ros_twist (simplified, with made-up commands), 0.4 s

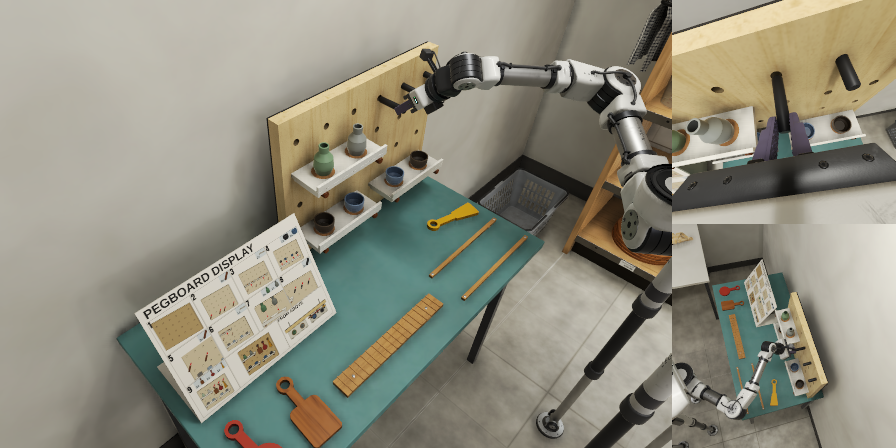R 853 -168 1145, 68 -20 -71, -29 -96 0, 17. Base. Camera 481 894 1801, 34 -63 -70, -88 -48 1

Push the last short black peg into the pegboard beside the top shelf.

twist: {linear: {x: 0.023, y: -0.007, z: 0.001}, angular: {x: 0.00, y: 0.00, z: 0.00}}
gripper: {position: 0.000}
cmd_vel: {linear: {x: 0.000, y: 0.000}, angular: {z: 0.000}}
